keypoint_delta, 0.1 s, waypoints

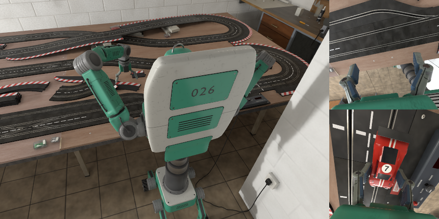R 667 1024 1405, 6 100 1, 31 -1 -95, 59. L -242 812 1170, 0 100 0, 96 0 29, 116. Base. Camera 1080, 1 68 74, 100 -2 0

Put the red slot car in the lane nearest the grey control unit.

R503512502503500490497500509 L500500500500500500500500500 B500499500
